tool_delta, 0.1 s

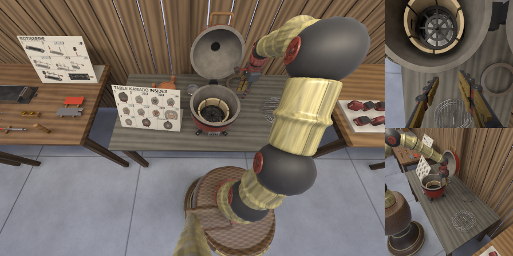R 295 676 578, -1 100 0, -7 0 100, 48. Base. Camera 940, 0 89 45, 100 0 0

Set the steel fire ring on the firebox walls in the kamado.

R454515524500499497500 B500500500
